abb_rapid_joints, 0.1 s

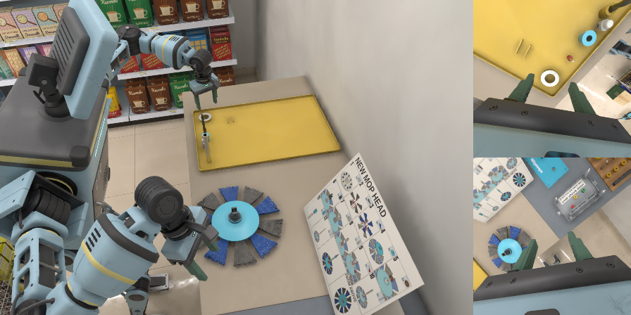R joints 135 73 -89 111 -89 104 -121, 437 -423 357, 32 -14 -94, -39 -92 0, 60. L joints 116 74 -107 105 -89 82 -34, 432 436 119, 0 0 -100, -90 -43 0, 68. Torso joints 478. Base. Camera 507 -802 1073, 2 69 -73, 100 -8 -5
T_ROB_R: MoveAbsJ [135.3,72.7,-88.6,110.8,-89.5,104.1,-121.0], vmax, fine, tool0;
T_ROB_R: g_MoveTo 60.3;
T_ROB_L: MoveAbsJ [116.4,74.0,-107.0,104.8,-89.2,81.8,-34.1], vmax, fine, tool0;
T_ROB_L: g_MoveTo 68.4;
Set_torso [477.8];
Set_base [0.0,0.0,0.0];

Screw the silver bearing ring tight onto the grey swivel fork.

T_ROB_L: MoveAbsJ [112.1,76.3,-110.6,102.8,-92.0,74.6,-27.4], vmax, fine, tool0;
Set_base [0.1,0.1,0.0];
